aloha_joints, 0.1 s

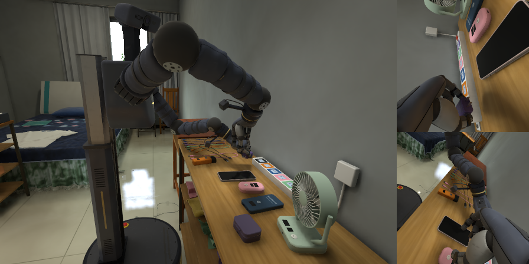R joints -43 116 27 107 142 -53 -74, 437 -293 185, -3 -1 -100, 11 99 -1, 28, tips 15 17 124, 15 77 125, 6 44 74, -9 40 66, -21 39 59. L joints 35 1 -57 90 -2 -60 -15, 576 -108 65, 64 20 -74, -38 92 -8, 16, tips 14 -25 125, 15 -69 126, 7 -44 63, -10 -41 57, -21 -40 52. Torso joints 677. Base. Camera 140 -950 442, 21 94 -28, 98 -21 3
[0.611, 0.017, -0.992, 1.575, -0.031, -1.043, -0.261, 0.17, 0.014, -0.025, 0.125, 0.015, -0.069, 0.126, 0.007, -0.044, 0.063, -0.010, -0.041, 0.057, -0.021, -0.040, 0.052, -0.745, 2.016, 0.468, 1.865, 2.480, -0.917, -1.299, 0.30, 0.015, 0.017, 0.124, 0.015, 0.077, 0.125, 0.006, 0.044, 0.074, -0.009, 0.040, 0.066, -0.021, 0.039, 0.059, 0.677, 0.000, 0.000, 0.000]

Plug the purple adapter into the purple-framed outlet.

[0.593, 0.007, -1.063, 1.610, -0.132, -0.977, -0.278, 0.01, 0.016, -0.037, 0.122, 0.016, -0.057, 0.123, 0.007, -0.045, 0.063, -0.011, -0.042, 0.056, -0.021, -0.041, 0.051, -0.951, 2.205, 0.620, 1.652, 2.644, -0.997, -1.379, 0.29, 0.015, 0.017, 0.124, 0.015, 0.077, 0.125, 0.006, 0.044, 0.075, -0.010, 0.040, 0.065, -0.021, 0.039, 0.059, 0.677, 0.000, 0.000, 0.001]
